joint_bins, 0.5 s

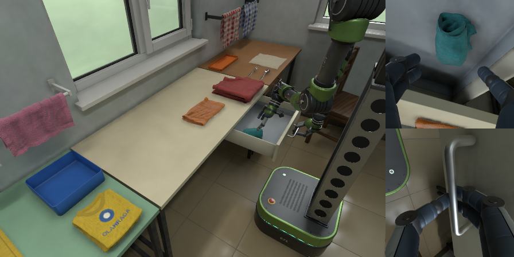R joints -94 -30 84 0 -53 94, 163 -127 43, 64 0 -77, 77 0 64, 0, tips 0 -4 143, 12 7 146, -12 7 146. L joints -53 -1 77 -29 -102 -11, 359 5 126, 39 0 -92, -27 96 -11, 81, tips 0 49 146, 12 -49 147, -12 -49 147. Torso joints 708. Base. Camera 42 1145 979, 46 -64 -62, -82 -57 -3

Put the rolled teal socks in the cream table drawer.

118 126 132 130 127 137 39 128 114 130 128 144 129 128 145 128 136 119 151 139 119 146 154 128 127 128 128 130 128 128 129 128 128 128 128 128
